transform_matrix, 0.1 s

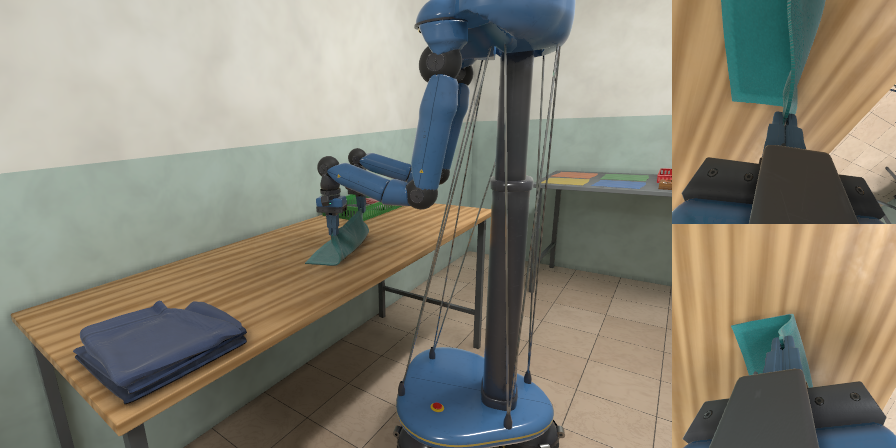R 452 -171 120, 0 -15 -99, -100 0 0, 4. L 441 173 121, 0 -5 -100, -100 0 0, 5. Base. Camera -91 1417 505, 37 -89 -26, -93 -37 -5
right matrix: 0.000 -1.000 0.000 0.452 -0.988 0.000 -0.152 -0.171 0.152 0.000 -0.988 0.120; gripper: 0.004
left matrix: 0.003 -1.000 -0.002 0.441 -0.999 -0.003 -0.052 0.173 0.052 0.003 -0.999 0.121; gripper: 0.005
base: 0.000 0.000 0.000

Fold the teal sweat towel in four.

right matrix: 0.001 -0.998 -0.065 0.471 -0.989 0.009 -0.145 -0.171 0.145 0.065 -0.987 0.112; gripper: 0.006
left matrix: -0.002 -0.998 -0.068 0.458 -0.999 0.006 -0.053 0.173 0.054 0.068 -0.996 0.112; gripper: 0.007
